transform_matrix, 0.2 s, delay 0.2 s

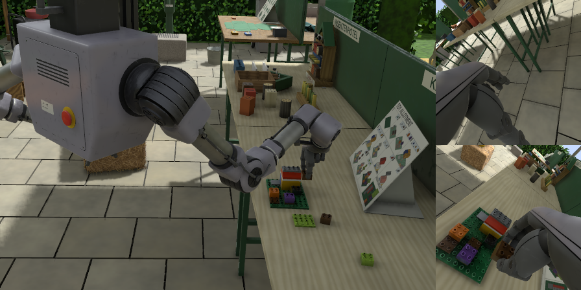R 654 -216 121, 0 0 -100, 73 68 0, 25, tips 15 27 124, 22 67 126, 5 67 125, -12 43 56, -28 40 50. L 344 484 26, 0 0 -100, -100 0 0, 96, tips 15 12 123, 26 -105 124, 5 -106 125, -16 -106 122, -40 -102 103. Base. Camera -589 -908 819, 69 60 -40, 67 -74 4
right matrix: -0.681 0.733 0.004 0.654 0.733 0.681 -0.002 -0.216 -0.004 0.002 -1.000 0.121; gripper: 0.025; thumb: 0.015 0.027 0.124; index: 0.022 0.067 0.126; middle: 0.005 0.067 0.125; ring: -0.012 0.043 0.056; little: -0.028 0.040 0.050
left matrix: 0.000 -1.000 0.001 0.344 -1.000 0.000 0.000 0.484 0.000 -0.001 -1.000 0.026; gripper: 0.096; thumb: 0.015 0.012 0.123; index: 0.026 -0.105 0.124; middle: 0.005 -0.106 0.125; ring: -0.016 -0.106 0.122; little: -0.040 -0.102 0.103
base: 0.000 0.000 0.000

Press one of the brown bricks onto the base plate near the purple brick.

right matrix: -0.681 0.733 0.004 0.653 0.733 0.681 -0.002 -0.218 -0.004 0.001 -1.000 0.114; gripper: 0.011; thumb: 0.020 0.061 0.109; index: 0.020 0.047 0.119; middle: 0.005 0.050 0.118
left matrix: 0.000 -1.000 0.001 0.344 -1.000 0.000 0.000 0.484 0.000 -0.001 -1.000 0.025
